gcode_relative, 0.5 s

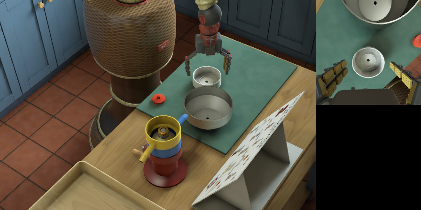R 458 -19 67, -1 0 -100, -63 -77 1, 132. Camera 1427 -1200 1444, -51 48 -71, 71 70 -4

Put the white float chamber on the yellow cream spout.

G91 G1 X-0.7 Y0.9 Z-32.4 A0.2 B-0.4 C-0.1 S105.7
